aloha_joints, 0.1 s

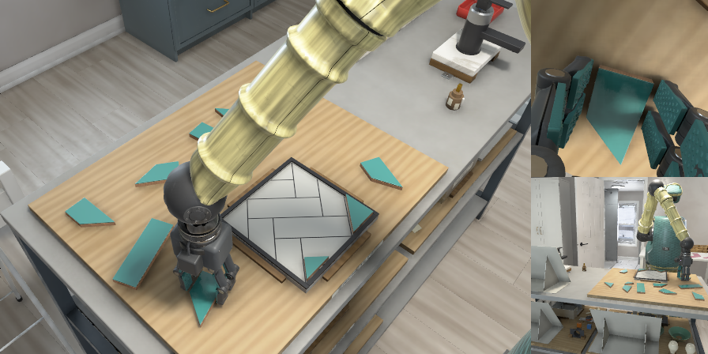R joints 140 -10 33 107 -24 -36 122, 620 127 902, -1 0 -100, -94 -34 1, 56. Torso joints 588. Base. Camera 244 398 1675, 45 -49 -74, -72 -69 2
[2.437, -0.181, 0.584, 1.872, -0.419, -0.632, 2.131, 0.50, 0.588, 0.000, 0.000, 0.000]

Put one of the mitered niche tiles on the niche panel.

[2.438, -0.180, 0.585, 1.872, -0.418, -0.633, 2.131, 0.32, 0.588, 0.000, 0.000, 0.000]
